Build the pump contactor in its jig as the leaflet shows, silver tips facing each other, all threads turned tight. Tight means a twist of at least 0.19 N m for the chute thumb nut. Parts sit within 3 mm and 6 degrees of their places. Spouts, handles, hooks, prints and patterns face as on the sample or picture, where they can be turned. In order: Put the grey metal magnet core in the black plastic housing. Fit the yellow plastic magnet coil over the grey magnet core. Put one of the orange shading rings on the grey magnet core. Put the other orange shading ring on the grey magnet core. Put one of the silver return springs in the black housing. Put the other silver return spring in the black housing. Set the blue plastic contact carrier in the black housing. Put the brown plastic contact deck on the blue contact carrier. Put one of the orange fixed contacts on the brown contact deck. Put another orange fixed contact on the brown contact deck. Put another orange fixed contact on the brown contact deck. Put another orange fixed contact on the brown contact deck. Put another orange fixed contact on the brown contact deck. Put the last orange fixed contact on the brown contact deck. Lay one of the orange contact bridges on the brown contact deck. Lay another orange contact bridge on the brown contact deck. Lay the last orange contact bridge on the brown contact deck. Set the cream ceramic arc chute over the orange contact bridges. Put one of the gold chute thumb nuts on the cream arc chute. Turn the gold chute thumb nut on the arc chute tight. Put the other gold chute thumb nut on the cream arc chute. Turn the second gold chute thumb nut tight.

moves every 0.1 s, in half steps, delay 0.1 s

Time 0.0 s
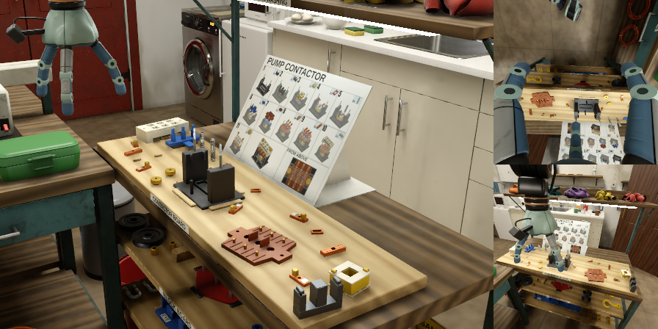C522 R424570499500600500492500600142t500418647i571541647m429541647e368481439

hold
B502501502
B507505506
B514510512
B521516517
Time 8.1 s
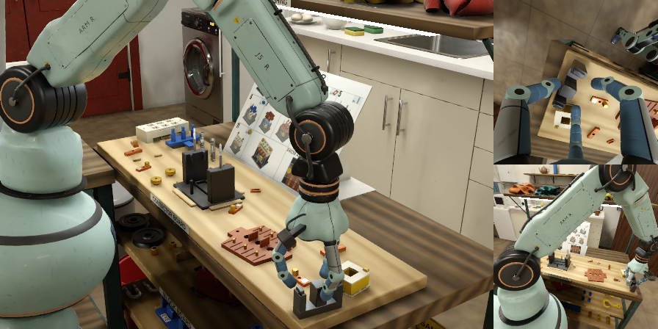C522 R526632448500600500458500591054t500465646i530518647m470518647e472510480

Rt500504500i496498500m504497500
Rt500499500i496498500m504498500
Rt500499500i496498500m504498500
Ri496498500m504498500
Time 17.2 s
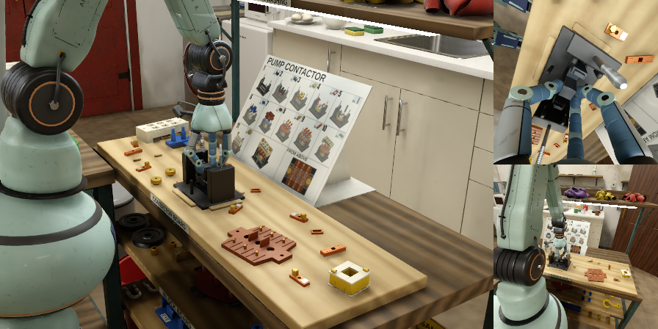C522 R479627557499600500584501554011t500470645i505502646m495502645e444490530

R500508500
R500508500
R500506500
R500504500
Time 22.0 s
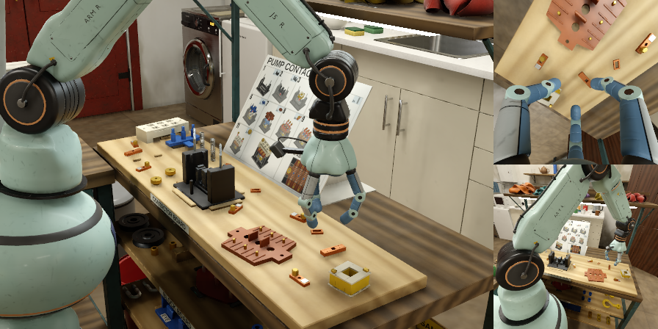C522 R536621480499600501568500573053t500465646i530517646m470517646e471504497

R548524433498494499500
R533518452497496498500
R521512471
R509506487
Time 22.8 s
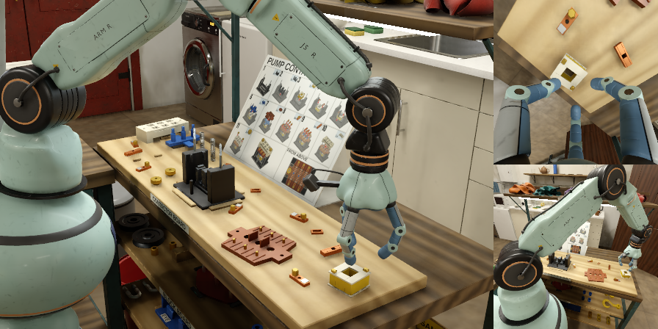C522 R548626464500600500565500576053t500465646i530517646m470517646e480516488

Rt500481501m506497501
Rt500481500m506497501
Rt500483499m507496500
Rt500487500m506496500
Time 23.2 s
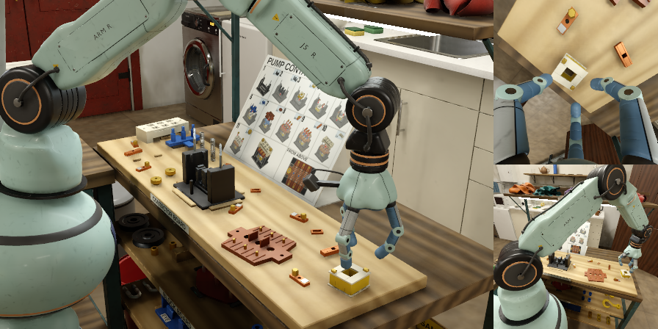C522 R548626464500600500565500576060t500449647i529517646m475514647e480516488

hold
Rt500494500
Rt500497500
hold
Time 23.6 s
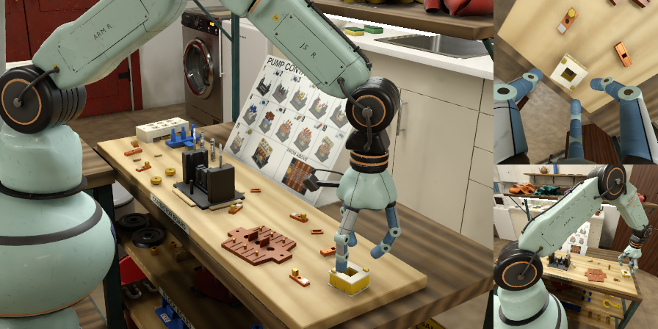C522 R548626464500600500565500576064t500435647i529517646m481511647e480516488

hold
R501512503
R501524506499498502500
R500536504
R501542503
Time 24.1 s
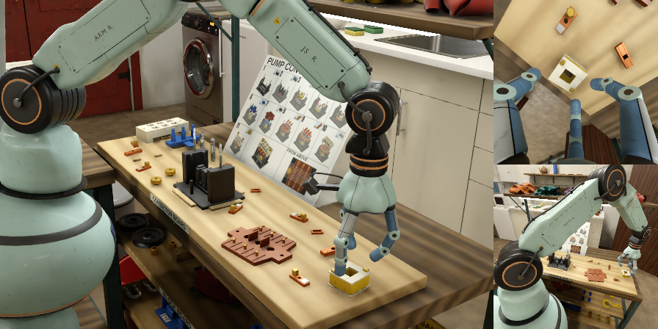C522 R548629465500600500564500577065t500434647i529517646m481510647e481517488

R500534500
R501522498
R500510500
hold
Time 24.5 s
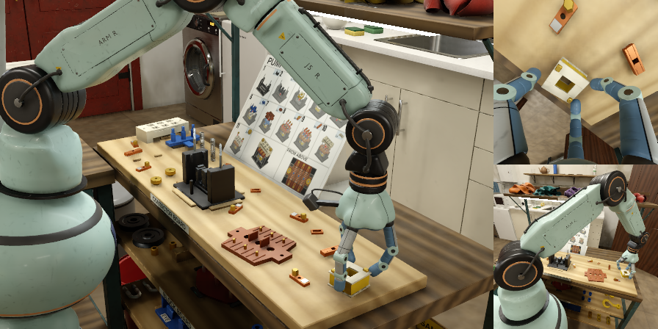C522 R548636465499600500564501577065t500434647i529517646m481510647e484521488

hold
hold
Rt500519501i495496502m506497501
hold
Rt500515499i495497501m506497500
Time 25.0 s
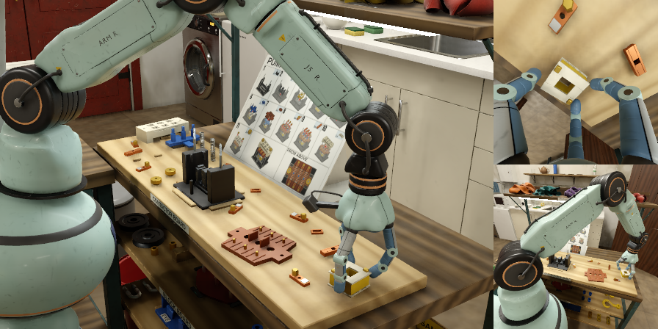C522 R548636465499600500564500577061t500438647i528517647m482510647e484521488

Rt500510498i493496500m508495498
Rt500512497i493496500m508493498
Rt500515497i494495501m506492498
Rt500517497i493494500
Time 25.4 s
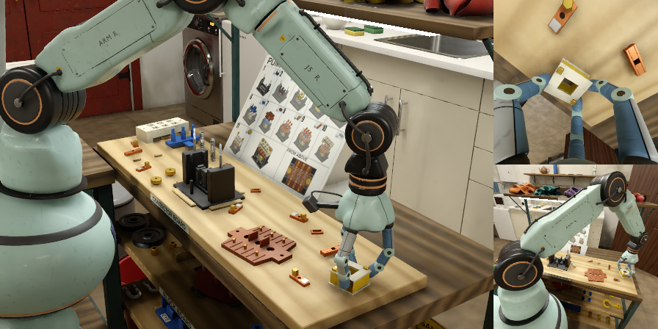C522 R548637465499600500564500577045t500451646i523514649m488510649e484521488

Rt500518497i493493498
Rt500518498
Rt500516499i496494498
hold
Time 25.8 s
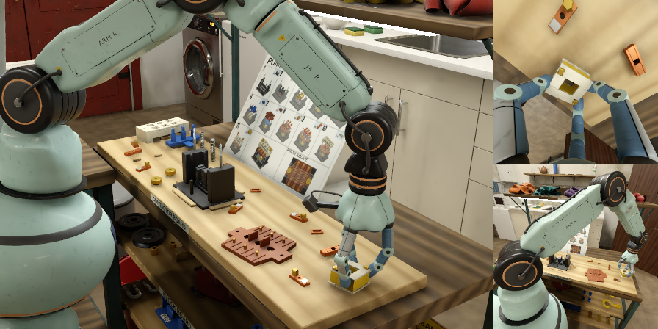C522 R548636465500600500564500577042t500453646i520514650m489512649e484521488

hold
R500490500
R499478502
R491460513
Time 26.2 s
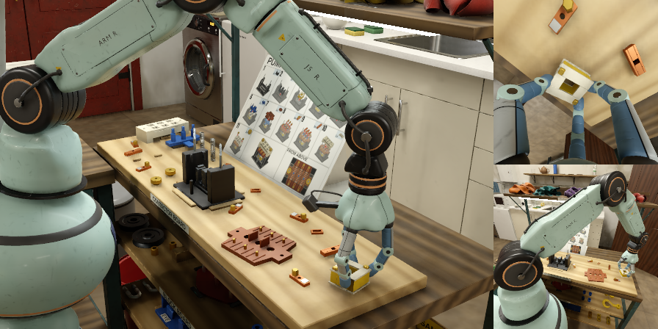C522 R548636465499600500564500577043t500454647i520515650m489512649e483520488

R480444527500502500500
R463442550500504500500
R450450570501506498500
R443458580501506498500
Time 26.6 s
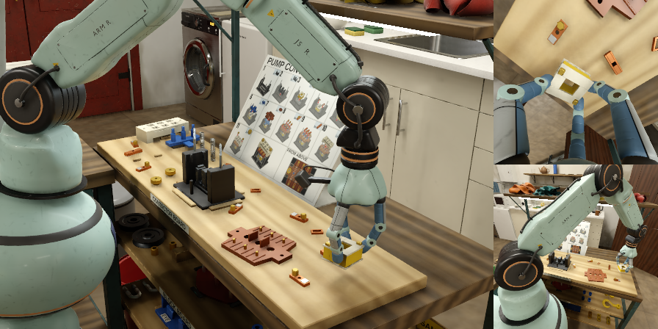C522 R543626471500600500565500576043t500454647i520515650m489512649e477511492

R441462584500506500500
R441464584502506501500
R441464584502506501500
R440464582502506501500
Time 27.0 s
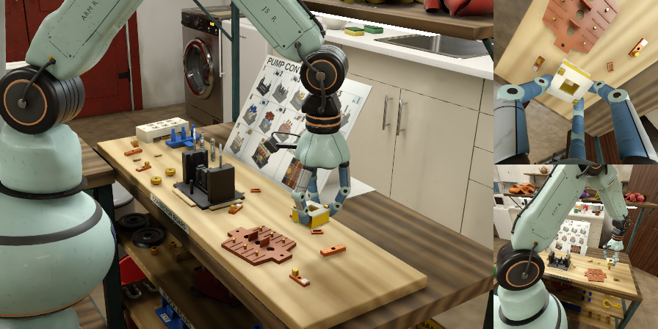C522 R531617488502600500569499573043t500454647i520515650m489512649e465499502

R440464582502506501500
R440464585502504501500
R440464585502506501500
R440464585502506501500
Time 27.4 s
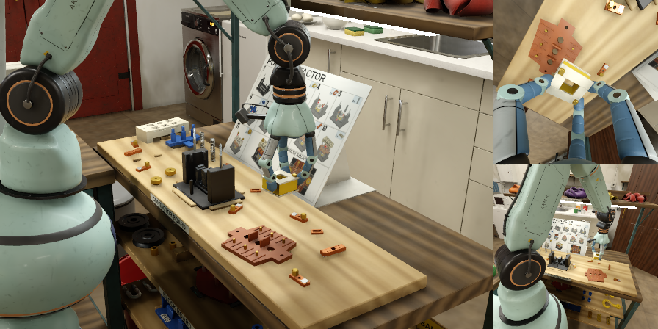C522 R517610506502600500572498570043t500454647i520515650m489512649e451490510

R441464584502506501500
R441464584502506501500
R440464585502506501500
R440464585502504501500
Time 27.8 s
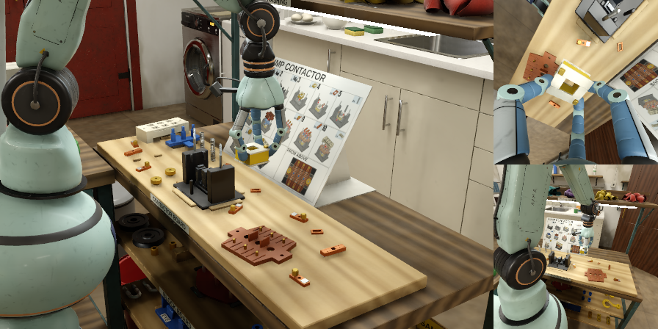C522 R504602524503600500575498566043t500454647i520515650m489512649e437484514

R440464585502504501500
R440466585503506499500
R443472585503506499500
R447504575503506502500
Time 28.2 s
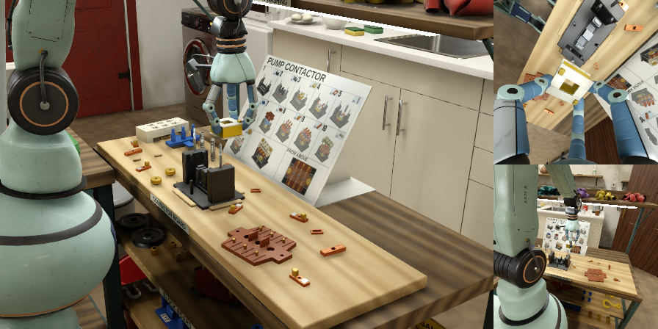C522 R491595543504600501577497563043t500454647i520515650m489512649e425481514

R455542566
R474576540502502501500
R491596518
R500592504
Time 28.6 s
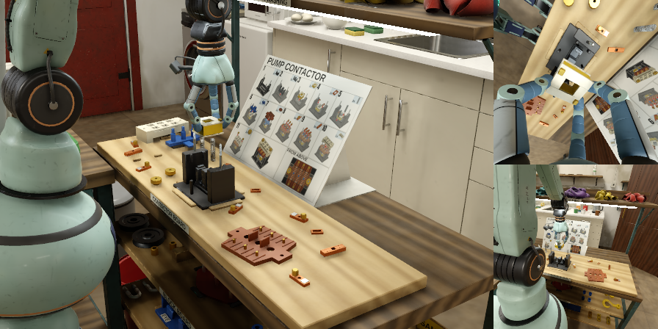C522 R481602556504600501579496561043t500454647i520515650m489512649e427481518

R500576500
R499552497
R500532500
R500514500
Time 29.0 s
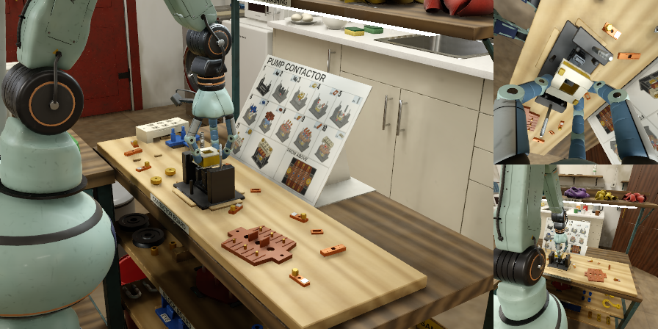C522 R481619556503600502579496561043t500454647i520515650m489513649e438486525

hold
hold
hold
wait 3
R499502497500504500500
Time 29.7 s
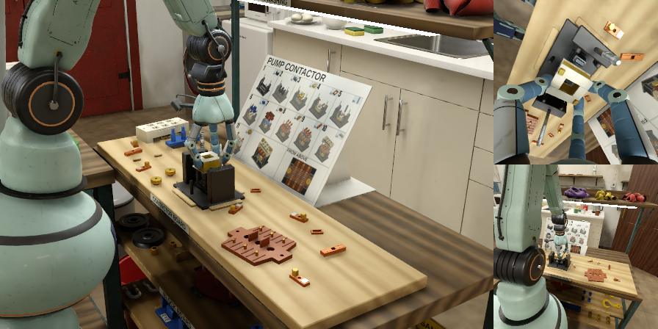C522 R481621556503600502579496561043t500454647i520515650m489513649e440487526

R499506497503506499500
R499508497
R499508497
hold
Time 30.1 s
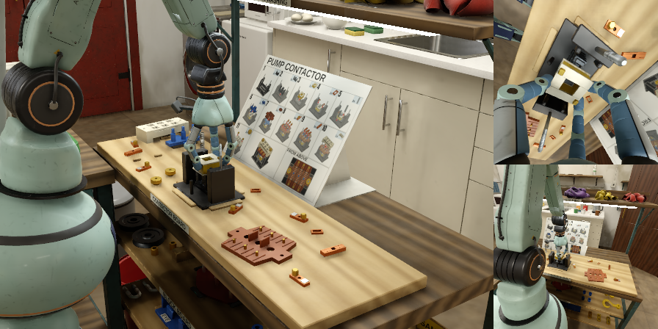C522 R481623556504600503581495558043t500454647i520515650m489513649e440487526

hold
hold
R500510500
R500522500
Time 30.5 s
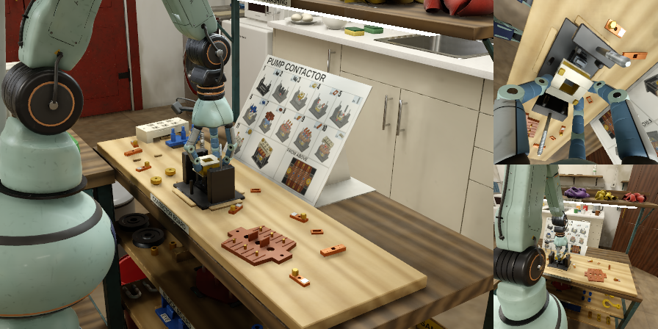C522 R481623556504600503581495558043t500454647i520515650m489512649e441487527

R500530500
R500532500
R500524500
R500514500
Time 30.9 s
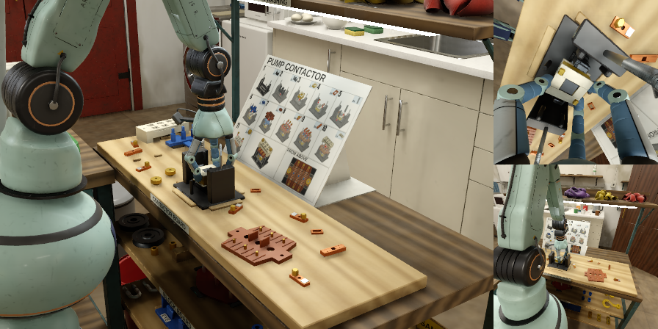C522 R481630556504600503581495558043t500454647i520515650m489513649e445490530

R500506500
hold
hold
Rt500483499i508505500m494503499
Rt500478499i507504500
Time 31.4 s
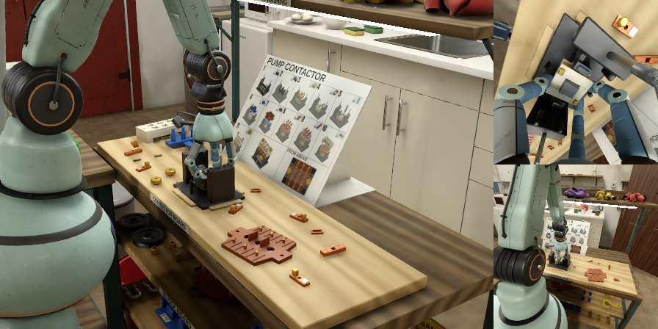C522 R481631556504600503581495558043t500454647i520515650m489513649e447491531

Rt500479498i507504499
R498502499t500492499i507504500m492504501
Rt500506501i505502499m493502500
R500500500t500510501i504500498m494500499
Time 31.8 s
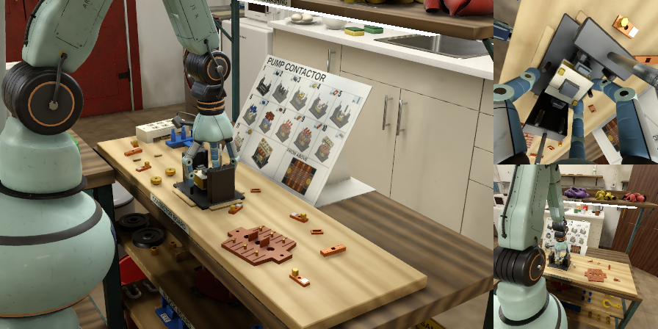C522 R481631556504600503581495558068t500433646i529520650m481516649e447491531

Rt500509501i503499498m496498498
Ri502499498
Rt500502500
hold
Rm499500500
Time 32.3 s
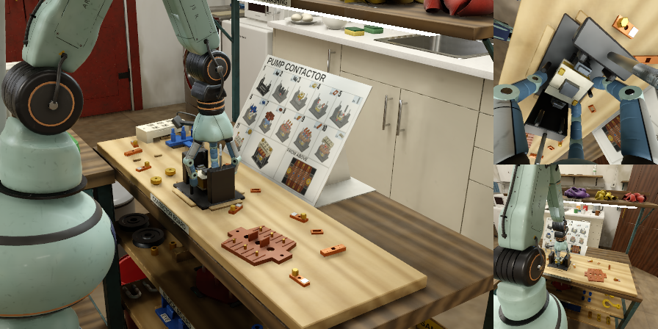C522 R481631556504600503581495558065t500444647i532519647m476514647e447491531

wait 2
R500492500
R500484500
R500472500
R500462500
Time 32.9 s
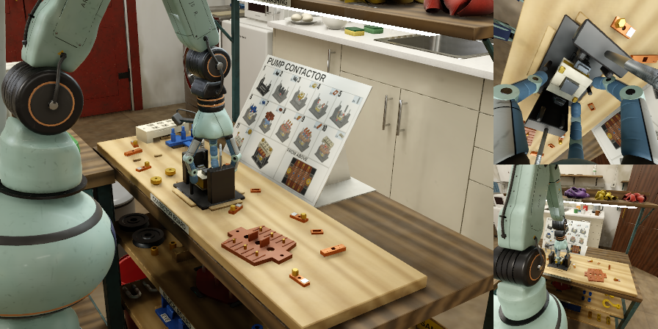C522 R481629556504600503581495558065t500444647i533519647m476514647e445490530

R500466500
R500478500
R500490500
hold
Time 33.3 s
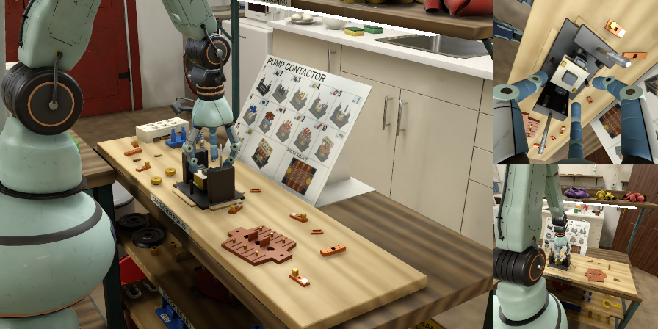C522 R481623555504600503581495558065t500444647i533519647m476514647e440487527

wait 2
Rt500496501i506503501m493504502
Rt500489502i518510503m478512504
Rt500480501i528516502m463521502
Rt500479499i531518499m461522498
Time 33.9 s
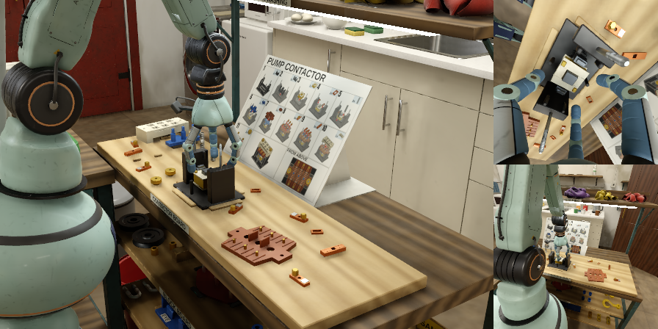C522 R481622555504600503581495558088t500436648i543525650m463522651e440487526

Rt500488498i523513496m473516495
Rt500492498
Ri505503498
hold
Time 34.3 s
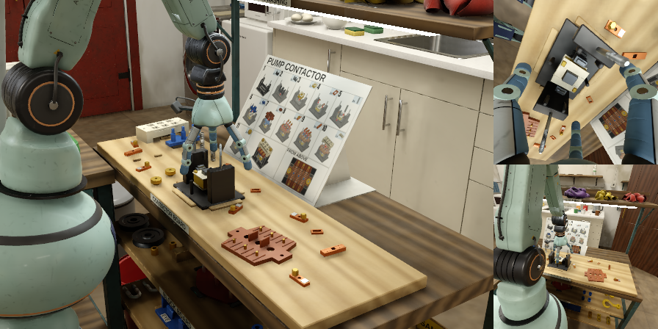C522 R481622555504600503581495558142t500418647i570540647m430541647e440487526

Rt500501500m499500500
R502498501t500507501i494497500m505497500
R500488500t500514500i489494500m511494500
R500474500t500512500i490494500m510494500
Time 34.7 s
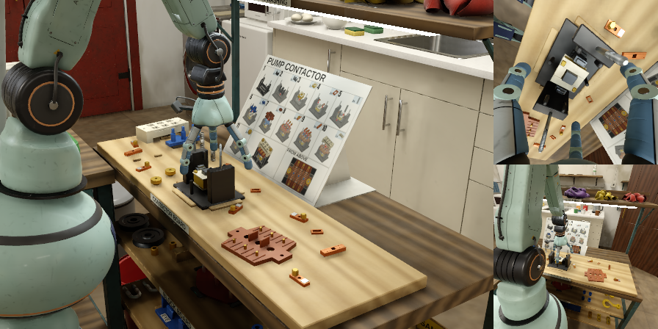C522 R481622556504600503581495558141t500421647i568539647m432539647e440487526

R500452500t500509500i491495500m509494500
R500434500t500506500i490494500m509494500
R506426494500504500500t500505500i490494500m510494500
R514430485500510500500t500505500i490494500m510495500
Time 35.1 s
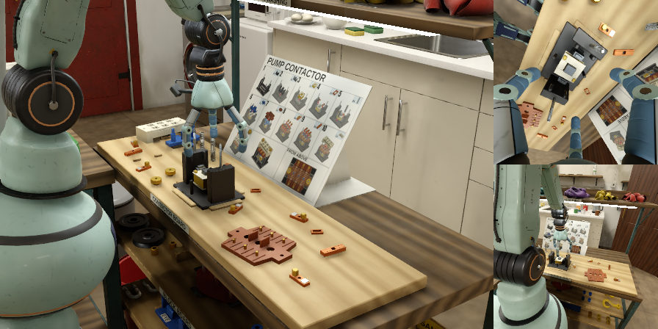C522 R481611555504600503581495558112t500434647i555531647m445531647e433484522

R532452468499518502500t500507500i490494500m510495500
R548480455499526502500t500508500i490494500m510494500
R554506449499530502500t500508500i490494499m510494500
R555524448499532502500t500508500i490494494m510494495
